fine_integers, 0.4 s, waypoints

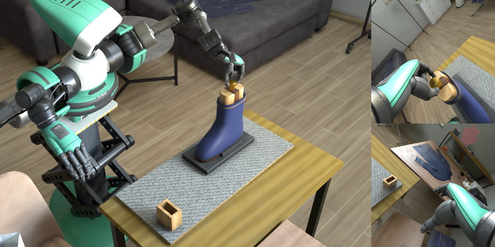R 443 -390 378, 0 0 -100, 100 0 0, 96, tips 15 -12 123, 21 106 124, 4 106 125, -13 107 122, -28 104 102. L 534 297 318, 0 -2 -100, -34 -94 2, 15, tips 13 -26 124, 19 -68 126, 7 -44 69, -10 -41 62, -21 -41 56. Camera 1219 -923 1239, -46 63 -63, 80 59 0
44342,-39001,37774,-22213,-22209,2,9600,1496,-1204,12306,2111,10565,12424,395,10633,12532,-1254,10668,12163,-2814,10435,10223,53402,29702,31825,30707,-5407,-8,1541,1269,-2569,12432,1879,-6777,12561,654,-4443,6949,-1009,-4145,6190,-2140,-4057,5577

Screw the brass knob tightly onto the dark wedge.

44318,-38991,37804,-22222,-22202,-6,9600,1492,-1201,12307,2112,10562,12425,393,10631,12533,-1256,10666,12164,-2816,10434,10224,53364,29708,31784,30703,-5419,-18,0,516,-4252,12236,2564,-5240,12272,645,-4461,6894,-1014,-4141,6204,-2100,-4062,5577
